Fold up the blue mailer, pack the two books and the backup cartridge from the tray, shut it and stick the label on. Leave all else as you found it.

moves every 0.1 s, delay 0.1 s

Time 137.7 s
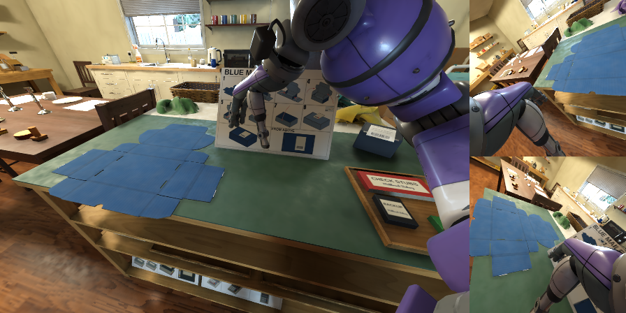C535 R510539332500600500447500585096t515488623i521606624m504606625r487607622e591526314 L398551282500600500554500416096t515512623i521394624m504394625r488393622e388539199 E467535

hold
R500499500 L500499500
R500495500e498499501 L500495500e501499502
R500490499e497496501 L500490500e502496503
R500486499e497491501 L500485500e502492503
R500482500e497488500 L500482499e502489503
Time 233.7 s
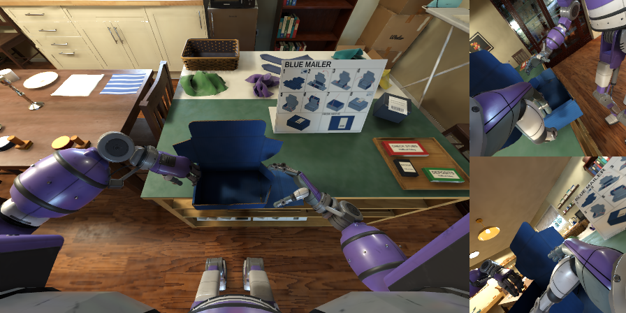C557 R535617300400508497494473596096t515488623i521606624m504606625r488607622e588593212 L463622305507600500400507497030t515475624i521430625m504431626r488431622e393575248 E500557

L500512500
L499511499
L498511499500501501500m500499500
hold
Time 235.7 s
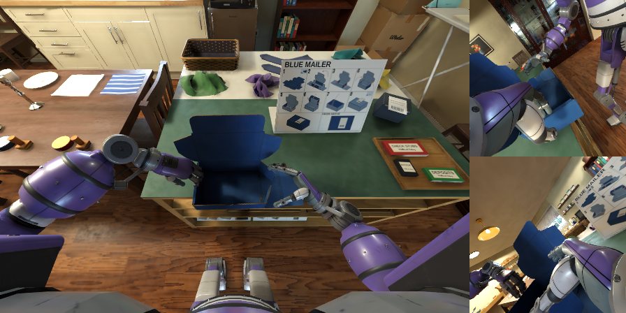C557 R535618300400509497494473596096t515488623i521606624m504606625r488607622e588593212 L465624305509600500400509498029t515476624i521432624m504431625r488430622e394576248 E500557

R503498505503491489500t500511501i500489501m500488500r500488500 L501495500t500515500i500476500m500484500r500488500
R504498506503489487500t500514501i500489500m500488500r500489500 L503494501500499503500t500517500i500475499m500476500r500487500
R504499506503488486500m500488500r500489500 L503496501t500518500i500485499m500480499r500484500
R503499506503488486500i500492499m500488500r500488500 L503498501500500502500t500516501i500489501m500483500r500483499
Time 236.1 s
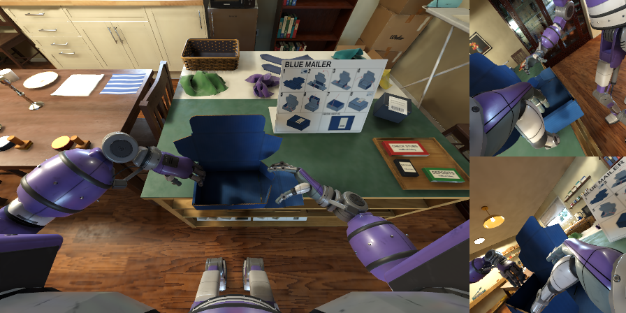C557 R536618301404524484478473594079t515499624i521593626m504593625r488594622e597590219 L465622305505600500400505497069t515492624i521406625m504410625r488416622e394576249 E500557

R503498506503488486500i500488500m500488500r500489500 L503498501t500517499i500493501m500487500r500479499
R502499505503489486500t500501498i500487500m500488500r500488500 L503500501500500501500t500512498
R502499505503489486500t500507499i500488500m500488500r500488500 L503502501500500502500i500496499
R503499505502489486500t500510500i500490500m500495500r500494500 L503503501
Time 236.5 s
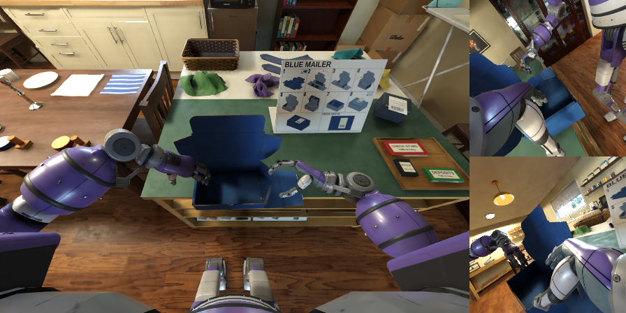C557 R537618303415544470457475587059t515505625i521580625m504578625r488580622e604585229 L466622305503600500400503497096t515511623i521397625m504394625r488394621e395576251 E500557

R503499506503489486500t500511500i500495500m500495500r500495500 L504503501499500502500
R502499505503489486500t500511500i500496500r500497500 L503507501
R502499505503488486500t500502500m500498500 L503511501500500502500
R502499505503488486500t500511498i500491499m500495499 L503513501
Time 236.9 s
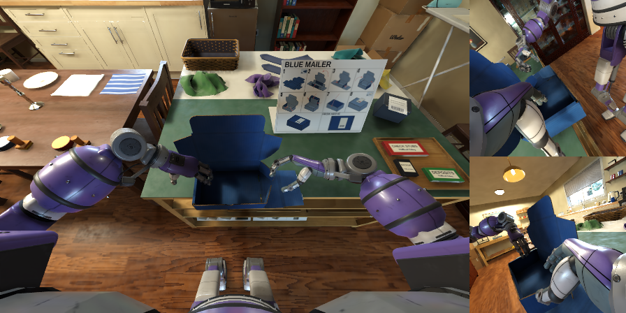C557 R539618304432561459439483577040t515518625i521572625m504572625r488573622e609580239 L467624306500600500400500497096t515513623i521395625m504394625r488393621e397578252 E500557

R502499505503489486500t500503500i500499500m500499500 L504513501500500501500
R502500505503490486500t500507499i500497499m500498499 L504513501500500501500
R504502504504491486500t500500501i500504501m500502501 L503513501500500502500
R507508502506496486500m500502500 L503513501500500502500
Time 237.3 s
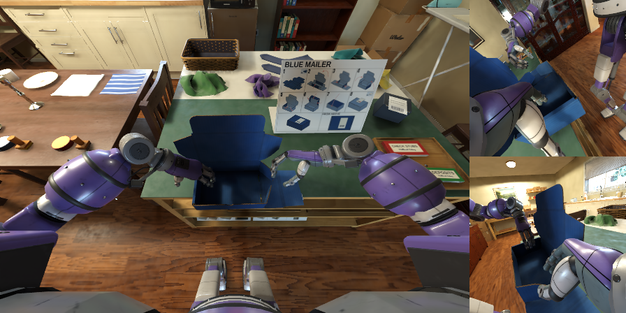C557 R541619306453575453425494566031t515523624i521568625m504570625r488572622e610577248 L469629306498600500400498497096t515513623i521395625m504394625r488393621e400581252 E500557

R510514501508503486500 L503513501500500502500
R510517499510507488500i500501500e512489487 L504512500
R510518498510509491500 L503512500500500502500
R506518498508509493500 L503512501
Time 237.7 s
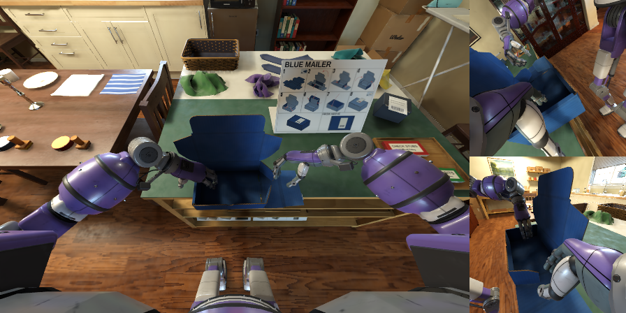C557 R545625307467588464427501569034t515523625i521571626m504572625r488572622e614573243 L470635306496600500400496497096t515513623i521395625m504394625r488393621e402583253 E500557

R501516499506507495500 L503511502501500502500
R497515499504506496500 L504510501
R496514499503505497500 L503508501500500501500
R497509499 L503507501500500502500
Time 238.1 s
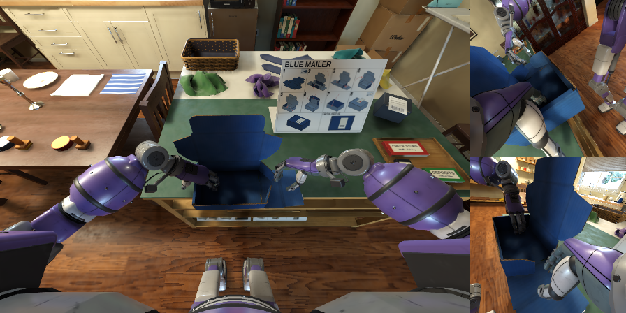C557 R546632307471592475435500576034t515523625i521571626m504572625r488572622e614573239 L472639307493600500400493497096t515513623i521395625m504394625r488393621e404585253 E500557

L503506501
L502508500
L500509500m499497501
L499509500m498495501
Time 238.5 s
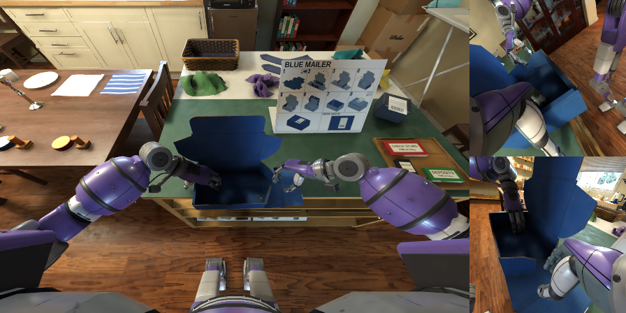C557 R545633307471593476436500577034t515523625i521571626m504572625r488572622e614574239 L473640308494600501400494497096t515513623i521395625m505398624r488393621e405585254 E500557

hold
Rm500499501 Lm498493501
Ri500501500 Lm497492502
Lm497491502
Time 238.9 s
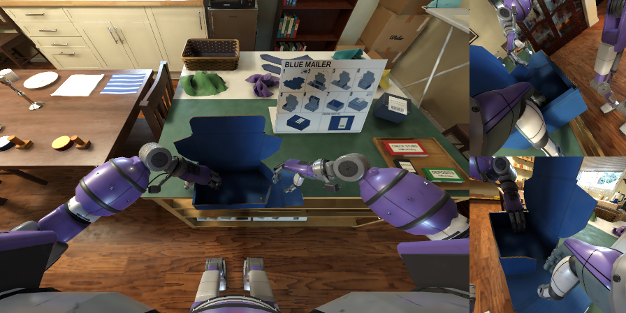C557 R545633307471593476436500577034t515523625i521571626m504571626r488572622e614574239 L473640308495600501400495498096t515512623i521395625m505398624r488393621e405585254 E500557

Lm497490501
Lm496489500
R500500502500501500500i500502500 Lm496488500
hold
Lm496487499
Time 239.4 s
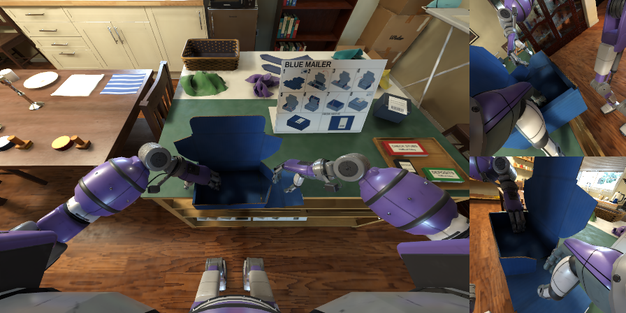C557 R545633307471593476437500577033t515523625i521570625m504571626r488572622e614574239 L473640308495600501400495498096t515512623i521395625m505397626r488393621e405585254 E500557

Rm499500499 Lm496486499
Lm495486499
Rm500500499 Lm496486498
hold
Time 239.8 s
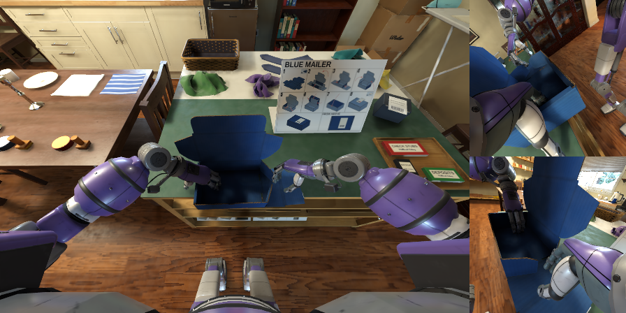C557 R545633307471593476437500577034t515523625i521572625m503571625r488572622e614574239 L473640308495600501400495498096t515512623i521395625m501385624r488393621e405585253 E500557

Lm500500501
Ri499501500 Lm500503502
Lm501505502
Lm501507502
Rm501501501 Lm502509503
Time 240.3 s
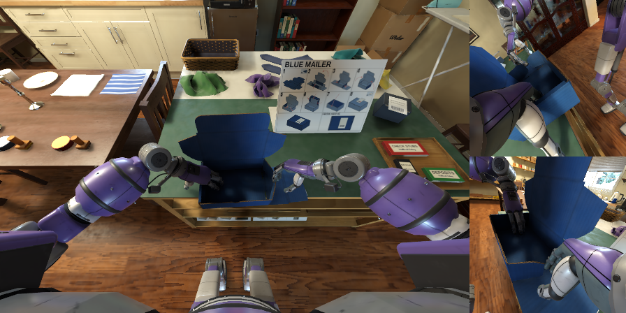C557 R545633307471593476437500577034t515523625i521572625m503571625r488572622e614574239 L473641308495600501400495497096t515513623i521395624m501383623r488393621e405585253 E500557

Lm502511503
Li499498499m503513503
Rm501501500 Lm503515503
Ri499500500 Lm503516503
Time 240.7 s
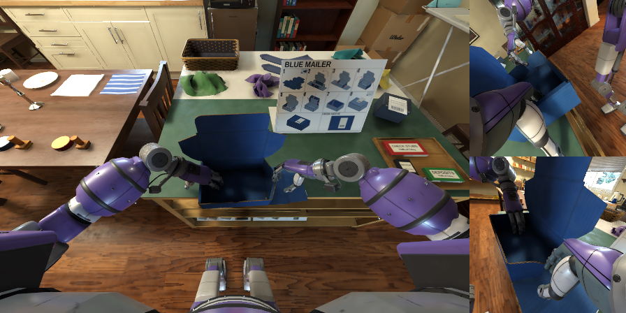C557 R545633307471593476437500577034t515523625i521572625m504571625r488572622e614574239 L473641308495600501400495497096t515513623i521396625m502385623r488393621e405586253 E500557

L497507498i500496499m503517504
Lm503519504
Li500496498m504520504
Ri500501500 Li500499500m504521504
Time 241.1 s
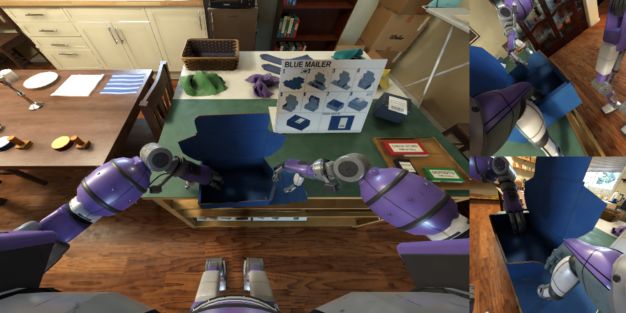C557 R545633307471593476437500577034t515523625i520571625m504572625r488572622e614574239 L474640308495600501400496497096t515512623i521393624m503388624r488393621e405586253 E500557

Li500501500m503521503
Lm502519503
Li500501501m501518503
hold
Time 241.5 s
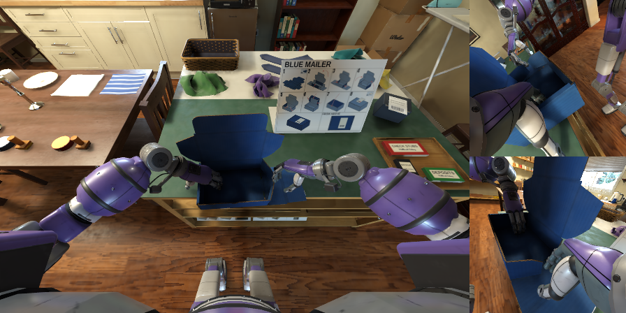C557 R545633307471593476437500577035t515523625i521572625m505572625r488572622e614574239 L474640308496600501400496497096t515512623i521394624m506395625r488393621e405586253 E500557

Ri500499500 Lm500515503
Rm499499500
Lm499514502
Lm499513502
hold
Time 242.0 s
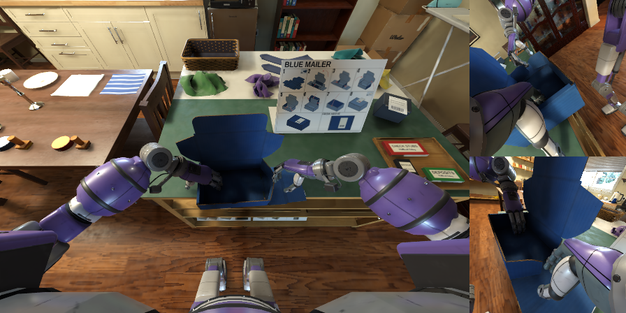C557 R545633307471593476437500577034t515523625i521571625m504571625r488572622e614574239 L474640308496600501400496497096t515512623i521394624m505395625r488393621e405586254 E500557

Lm500512503
Lm500512503
Lm500511503
hold
Lm499511502
hold
Lm499510502
hold
hold
Lm499509502
hold
hold
Lm499508502
hold
hold
hold
Lm499508502
hold
Lm499507502
Lm499507503
hold
Lm499507503
hold
Lm499507502
Lm499506502
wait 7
Lm498505501
hold
hold
hold
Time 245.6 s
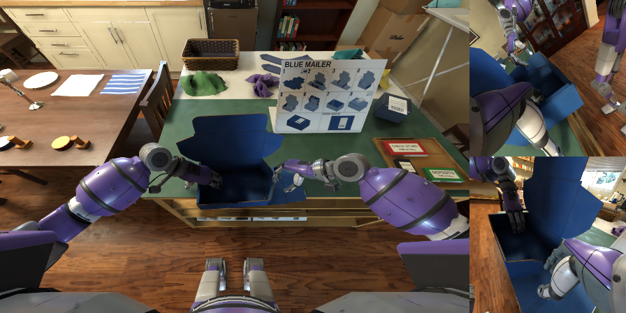C557 R545633307471593476437500577034t515523625i521571625m504571625r488572622e614574239 L473640308496600501400496498096t515513623i521394624m504394625r488393621e405586254 E500557

hold
Lm499505503
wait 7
R500498500 L497506499
R500496499 L497504498
R501497496500501500500 L499504495498502505500
R502499491500502500500 L501505491499504504500
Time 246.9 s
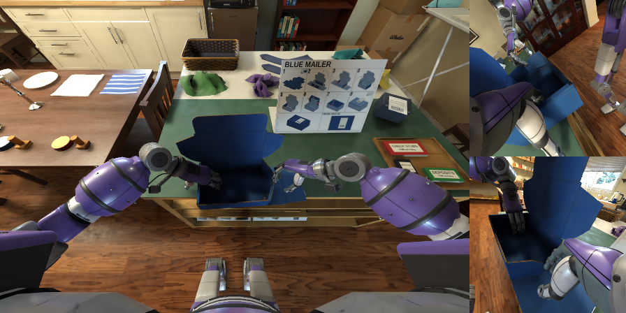C557 R545632306471593476437500577034t515523625i521571625m504571625r488572622e615573238 L473640307495600501400495498096t515513623i521394624m503393626r488393621e405585254 E500557

R502500488500503500500 L503505487499506503500
R502500488 L503506485498506503500m502504501
R502500488500502500500 L501508491
R503501489500503500500 L498510498499501503500m503501500
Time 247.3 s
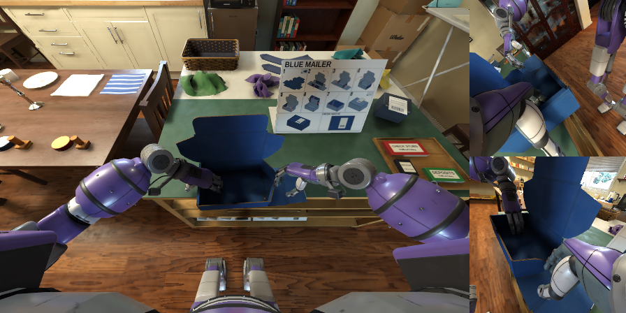C557 R546632302470593478439500580034t515523625i521571625m504571625r488572622e617569234 L475640304494600502400494504096t515513623i521394624m500397626r487393621e405585253 E500557

R503501489500503500500 L497510499
R502501490499502500500 L497510498498500504500m504500501
R500502496 Lm504500501
R499504503500499500500 Lm504499502
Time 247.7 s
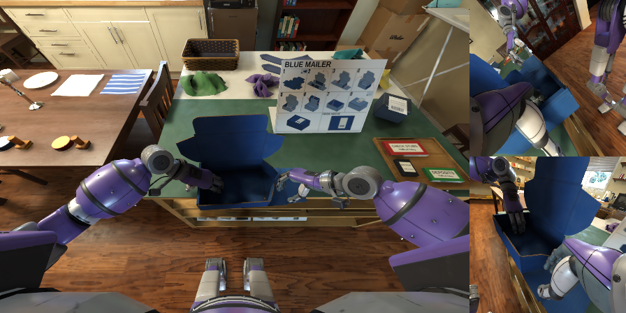C557 R547632297469593478442500582034t515523625i521571625m504571625r488572622e619567232 L475640305495600502400495503096t515512623i521394624m502396625r488393621e405585253 E500557

R498504504 Lm504499502
hold
Lm504498502
hold
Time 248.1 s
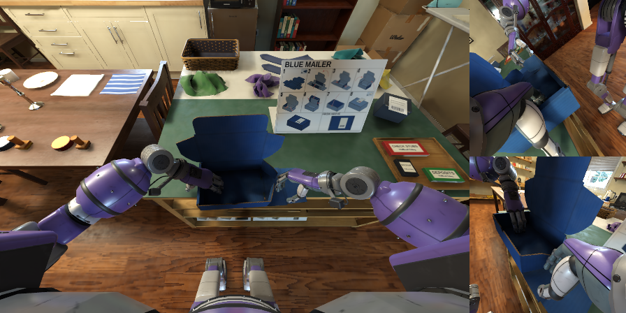C557 R547633298469593478442500581034t515523625i521571625m504571625r488572622e618568232 L475640305495600502400495503096t515512623i521394624m504395625r488393621e405585253 E500557

hold
Lm503497501
R501500501
hold
hold
Lm503496501
hold
hold
hold
Lm503495501
hold
hold
Lm502495501
hold
Lm502494501
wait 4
Lm502493500
hold
hold
hold
